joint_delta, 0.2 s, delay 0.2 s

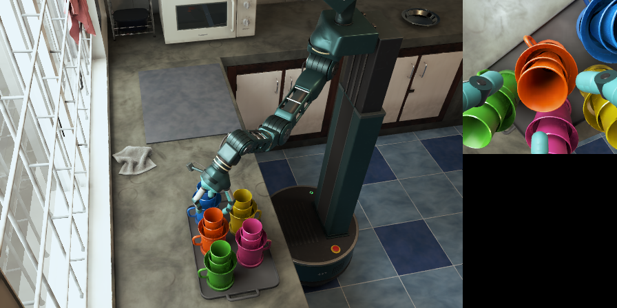R joints -44 68 56 -15 -78 -163, 580 437 231, 13 6 -99, -90 -40 -15, 78, tips 0 -47 152, 41 23 152, -41 24 152. Torso joints 598. Base. Camera 719 1382 1375, -15 -71 -69, -98 19 1

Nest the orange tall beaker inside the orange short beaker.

R579466670497368466551t500472500i524514500m476514500 B500500500
